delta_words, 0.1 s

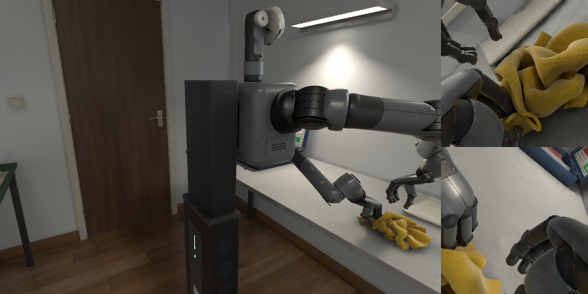R 702 467 916, 0 100 0, -40 0 92, 36, tips 17 20 124, 26 73 125, 6 73 124, -15 74 121. L 584 543 891, 13 99 7, -92 14 -37, 0, tips 19 -45 118, 25 -61 122, 6 -64 122, -14 -64 121. Base. Camera 561, 0 26 97, 100 0 0

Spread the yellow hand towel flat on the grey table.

R right 1t500500500i500501501m500500500r500500500 L right 3 down 3 away 2 tipaway 0 close 1t501487494i499511496m500507499r500503500 B500500500
